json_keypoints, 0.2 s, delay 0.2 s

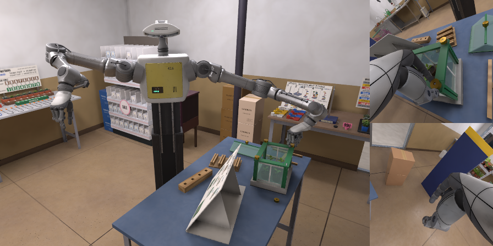R 522 -452 440, 0 0 -100, 98 -21 0, 21, tips 14 24 134, 17 77 136, 7 47 80, -11 43 71. L 373 729 182, 1 0 -100, 1 100 0, 8, tips 16 -34 134, 16 -68 135, 7 -48 68, -11 -47 60. Base. Camera 1613 0 851, -93 7 -37, 9 100 -2
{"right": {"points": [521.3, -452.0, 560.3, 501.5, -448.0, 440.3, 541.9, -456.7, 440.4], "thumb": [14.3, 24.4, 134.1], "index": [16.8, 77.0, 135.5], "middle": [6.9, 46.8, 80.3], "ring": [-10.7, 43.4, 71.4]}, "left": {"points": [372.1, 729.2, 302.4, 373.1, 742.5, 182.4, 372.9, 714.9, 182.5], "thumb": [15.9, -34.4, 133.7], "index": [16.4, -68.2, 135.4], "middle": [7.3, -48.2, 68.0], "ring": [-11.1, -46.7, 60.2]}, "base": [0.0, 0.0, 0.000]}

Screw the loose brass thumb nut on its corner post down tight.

{"right": {"points": [520.1, -451.8, 560.8, 500.4, -447.9, 440.7, 540.6, -456.6, 440.9], "thumb": [13.9, 24.1, 134.1], "index": [16.4, 77.3, 135.5], "middle": [6.7, 46.9, 80.1]}, "left": {"points": [363.9, 727.8, 304.1, 363.0, 742.8, 184.1, 363.8, 713.1, 184.0], "thumb": [15.5, -31.4, 132.9], "index": [16.3, -70.7, 134.4], "middle": [7.2, -47.5, 68.4], "ring": [-11.0, -46.5, 60.1]}}
